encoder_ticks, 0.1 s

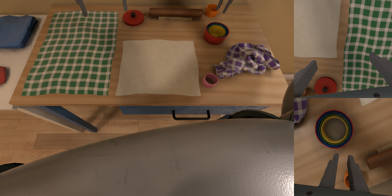R joints 82 57 -71 79 -96 102 -111, 655 -490 942, 0 1 -100, 73 68 0, 22. L joints 96 16 -77 90 -84 104 -105, 609 23 1042, 0 0 -100, 0 100 0, 128. Torso joints 648. Base. Head -13 66. Camera 114 -15 1350, 39 -9 -92, -22 -98 0
2986,2691,1243,2949,952,3205,779,22,3143,2234,1167,3069,1092,3235,851,128,648,0,0,2048,1904,2799

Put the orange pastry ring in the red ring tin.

3013,2615,1226,2776,916,3193,596,22,3143,2235,1168,3069,1093,3235,851,128,648,0,0,2048,1904,2798
